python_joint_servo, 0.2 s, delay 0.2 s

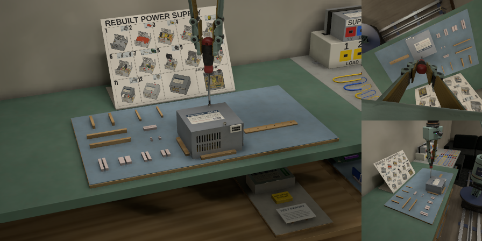R joints 12 43 63 -2 74 -91, 944 -207 284, -2 -2 -100, 98 -19 -2, 30. Torso joints 67. Base. Camera 914 1264 816, 7 -89 -46, -100 -6 -3
arm.servo_j([0.213, 0.758, 1.108, -0.027, 1.293, -1.583])
arm.gripper.move(0.030)
torso.move(0.067)
base.move(0.000, 0.000, 0.000)

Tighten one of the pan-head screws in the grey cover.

arm.servo_j([0.220, 0.769, 1.091, -0.008, 1.305, -0.928])
arm.gripper.move(0.021)
